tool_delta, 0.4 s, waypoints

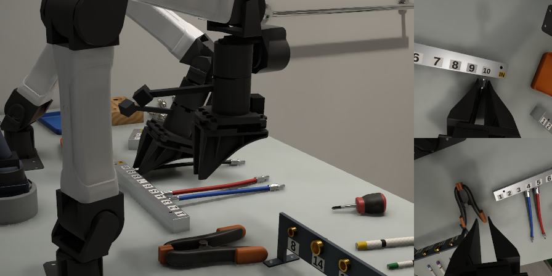R -3 359 983, -2 100 -1, -30 0 95, 21. L -122 456 1260, -39 92 -4, -47 -16 87, 19. Camera 1278, 1 30 95, 100 -2 0

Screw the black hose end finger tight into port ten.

R500500500500501499501 L501500501509501505481
